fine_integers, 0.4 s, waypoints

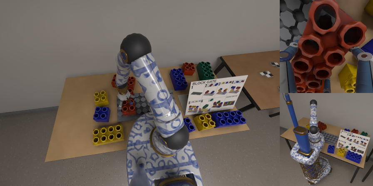R 391 203 86, 0 2 -100, 0 100 2, 120, tips 0 -78 146, 52 35 148, -53 35 149. Base. Head -8 60. Camera 6 142 859, 50 -7 -87, -14 -99 0
39095,20298,8594,-56,31397,263,11997,0,-7810,14564,5173,3486,14813,-5312,3475,14865,0,0,0,-1410,10458

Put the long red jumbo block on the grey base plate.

39021,20294,7592,-45,31384,331,10520,0,-6089,15012,4372,1889,14813,-4555,2160,14960,2,0,0,-1415,10457
